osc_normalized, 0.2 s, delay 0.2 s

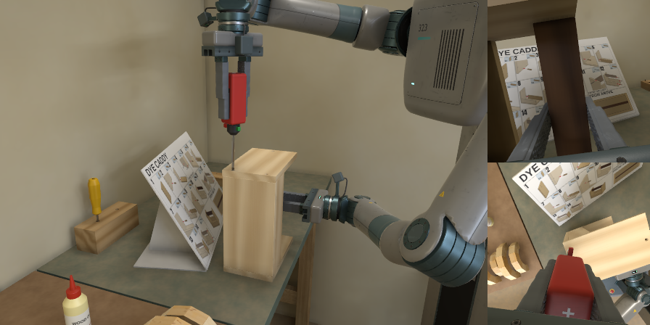R 593 -26 403, 1 0 -100, -88 -48 -1, 42. L 478 -162 135, 85 -53 0, -53 -85 0, 50. Base. Camera 733 763 538, -19 -93 -30, -98 20 0

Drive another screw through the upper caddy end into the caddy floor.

[0.006, 0.001, 0.128, 0.003, 0.011, -0.014, 0.51, 0.004, 0.002, -0.002, 0.000, 0.000, 0.000, 0.38, 0.000, 0.000, 0.000]
